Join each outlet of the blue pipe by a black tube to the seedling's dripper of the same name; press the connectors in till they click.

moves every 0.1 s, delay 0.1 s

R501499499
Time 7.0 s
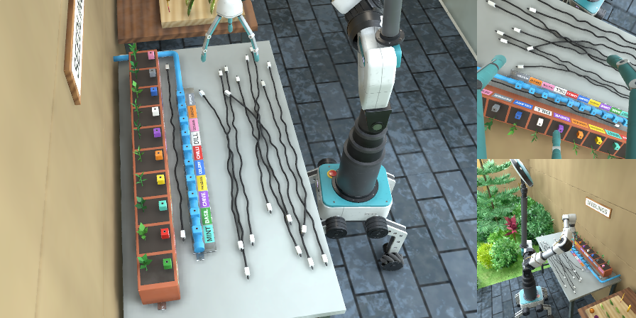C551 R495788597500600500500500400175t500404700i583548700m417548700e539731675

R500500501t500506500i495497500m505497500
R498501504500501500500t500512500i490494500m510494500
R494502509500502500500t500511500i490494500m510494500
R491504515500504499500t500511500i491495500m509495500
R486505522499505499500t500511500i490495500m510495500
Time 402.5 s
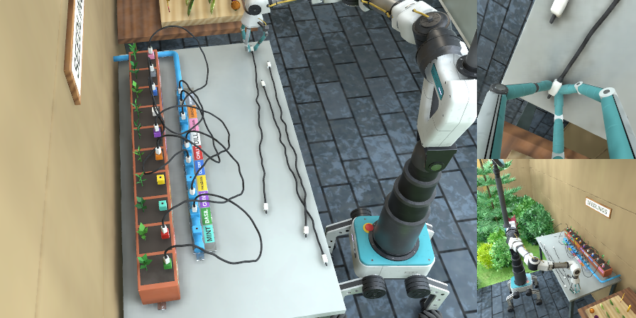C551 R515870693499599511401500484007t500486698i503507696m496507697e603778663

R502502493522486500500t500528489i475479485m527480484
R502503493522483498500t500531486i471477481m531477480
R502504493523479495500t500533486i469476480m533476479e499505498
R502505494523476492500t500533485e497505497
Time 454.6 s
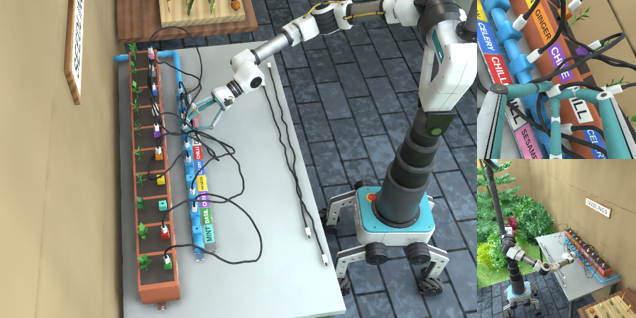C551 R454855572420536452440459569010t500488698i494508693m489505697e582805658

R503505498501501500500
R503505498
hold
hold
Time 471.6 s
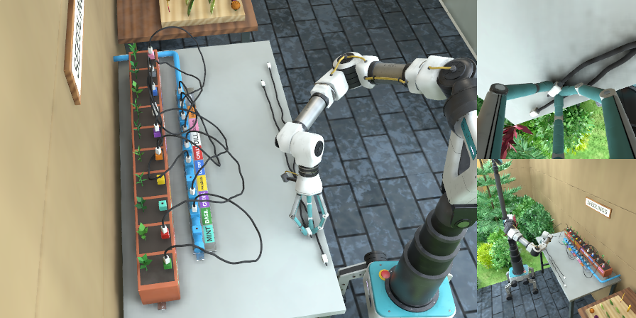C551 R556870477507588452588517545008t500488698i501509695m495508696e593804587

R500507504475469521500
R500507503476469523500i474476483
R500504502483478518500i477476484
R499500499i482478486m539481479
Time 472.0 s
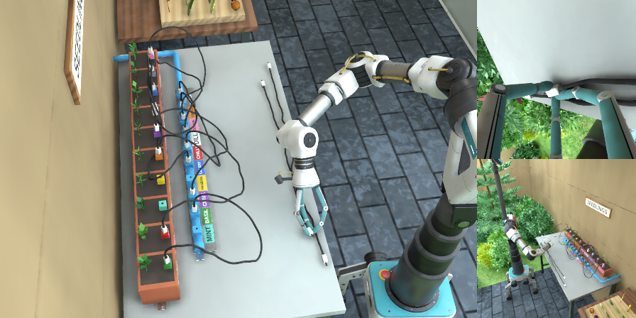C551 R556870477510573432560551562011t500488698i493507693m488504697e605809594

R500490498i485479488
R500479497
R501470498t500532486i480477485
R501469498
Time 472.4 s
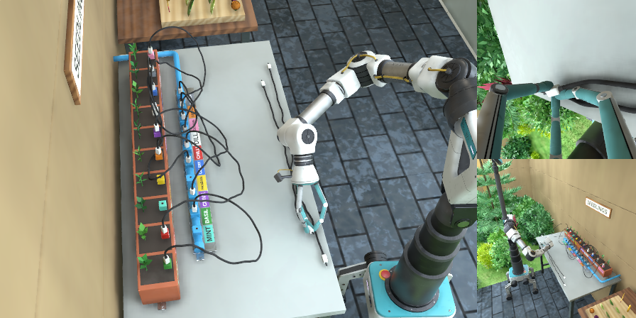C551 R556866477509570429553556563010t500488698i493508693m489505697e607809595

R502478499499499500500
hold
Rm540482478
hold
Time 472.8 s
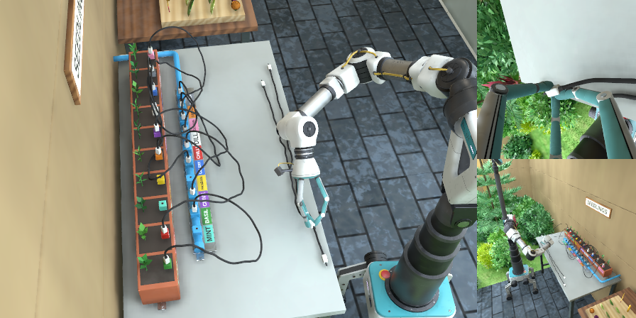C551 R556859477510570429553557563010t500488698i493508693m489505697e606806597

hold
R499493499501499502500
R496485500503498505500
R492473501505496509500t500531486m541483478
R488462502508494513500
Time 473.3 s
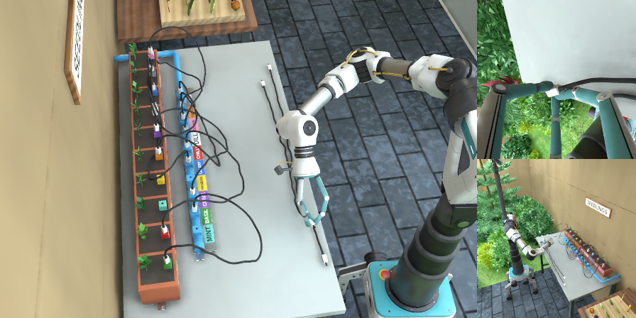C551 R555857477509570430551557564010t500488698i493508693m489505697e605805597

R484450502510492517500
R482442503511491521500
R481438503512490522500
R481437504512490523500
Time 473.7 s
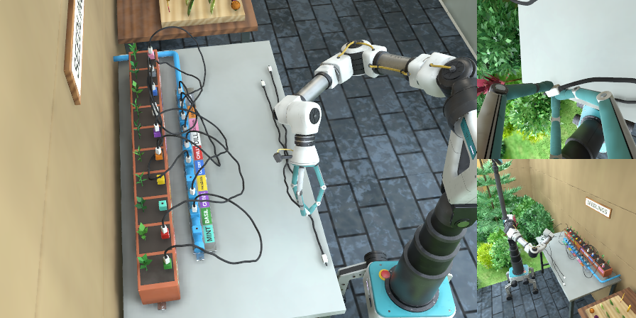C551 R549842479500578438534558574010t500488698i493508693m489505697e598797597

R480438504512490523500m542484477
R478442505512490523500e480462495
R473450506513490523500
R465461508513490523500t499531486m538480478
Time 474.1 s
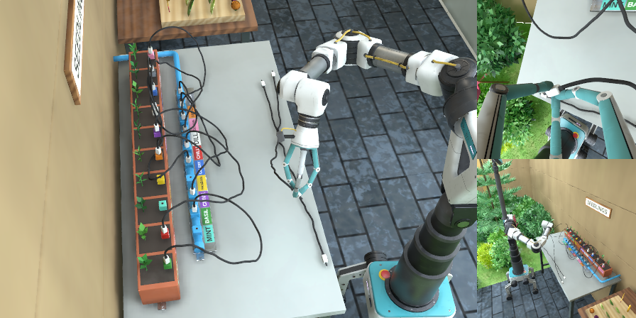C551 R541821481484584449508553584010t500488698i493508693m489505697e590784595

R455476510513489523500t499531486
R447488512513489524500t499531486
R441498514513489525500t499531486
R438503514513489525500t499531486
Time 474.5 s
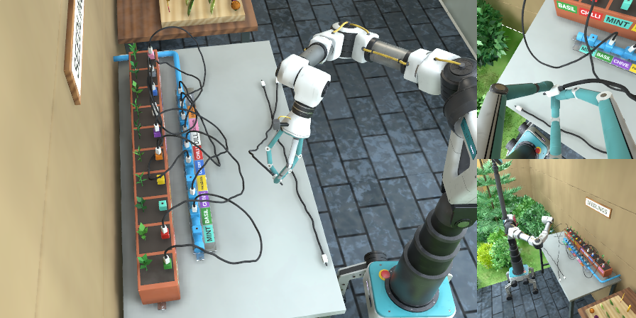C551 R524811486466584458483538591011t500488698i493508693m489504697e585776592

R436506515513489525500t499531486
R436507515513490526500
R436511514513490526500
R437514513513490526500
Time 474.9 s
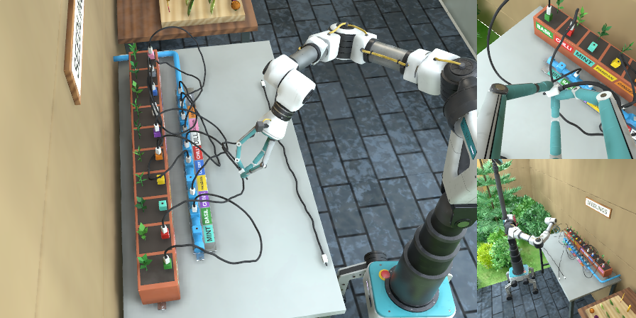C551 R500812491447577465462516591011t500488698i493507693m489504697e583776591

R437519511513489525500
R438523510513489525500
R439525510513489525500
R442526510512490524500e496515490
